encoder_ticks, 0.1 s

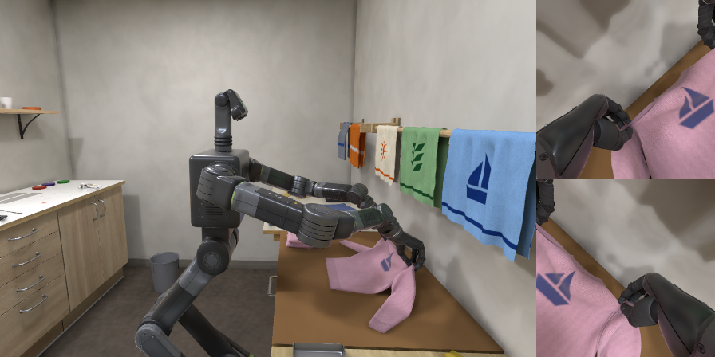R joints 76 26 -85 73 -135 52 -129, 648 -100 902, 11 2 -99, 98 18 11, 0, tips 15 49 120, 24 57 125, 4 58 126, -13 52 122, -28 54 109. L joints 65 29 -66 76 40 -58 39, 646 145 903, 11 -1 -99, -98 16 -11, 0, tips 16 -43 122, 21 -59 125, 4 -59 124, -13 -55 122, -28 -57 109. Torso joints 323. Base. Camera 238 -1155 1390, -6 98 -18, 100 6 -1
2907,2341,1075,2884,509,2635,576,0,15,49,120,24,57,125,4,58,126,-13,52,122,-28,54,109,2783,2378,1292,2911,2498,1393,2488,0,16,-43,122,21,-59,125,4,-59,124,-13,-55,122,-28,-57,109,323,0,0,2048

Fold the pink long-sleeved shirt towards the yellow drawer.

2922,2380,1084,2962,484,2660,612,0,20,76,103,19,36,115,5,46,120,-13,52,122,-27,54,109,2787,2398,1305,2976,2478,1367,2518,0,16,-49,120,21,-53,123,4,-58,124,-13,-55,122,-28,-58,109,323,0,0,2048
